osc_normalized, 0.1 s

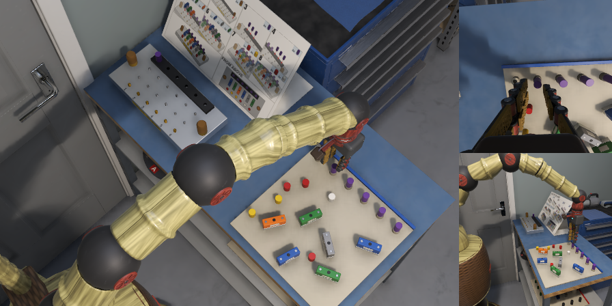R 758 -8 85, 0 1 -100, 10 -100 -1, 29. Camera 185 -400 1658, 22 33 -92, 80 -60 -3

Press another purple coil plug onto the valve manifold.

[0.000, 0.000, 0.000, 0.000, 0.000, 0.000, 0.57]
